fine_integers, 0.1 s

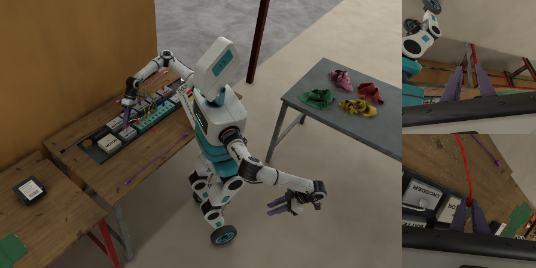R 518 -247 176, 36 41 -84, 47 70 54, 14. L -2 555 226, 50 -30 -81, 52 85 0, 31. Base. Camera 623 1131 1496, -28 -64 -72, -93 35 5
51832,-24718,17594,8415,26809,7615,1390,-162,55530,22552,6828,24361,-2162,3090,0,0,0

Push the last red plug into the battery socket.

53789,-28442,19661,12890,25615,9037,0,-162,55513,22560,6831,24366,-2159,3090,4,-3,-3
